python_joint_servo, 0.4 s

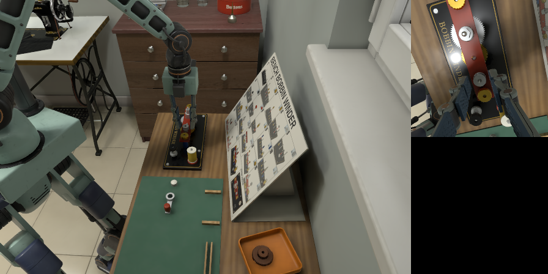R joints -49 30 1 108 -1 42 117, 331 361 888, 0 0 -100, 92 39 0, 32. Torso joints 336. Base. Camera 766 -279 1512, -37 65 -67, 89 46 -4
arm.servo_j([-0.863, 0.526, 0.016, 1.881, -0.009, 0.737, 2.049])
arm.gripper.move(0.032)
torso.move(0.336)
base.move(0.000, 0.000, 0.000)

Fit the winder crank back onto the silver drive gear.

arm.servo_j([-0.783, 0.432, 0.005, 1.946, 0.000, 0.766, 1.954])
arm.gripper.move(0.037)
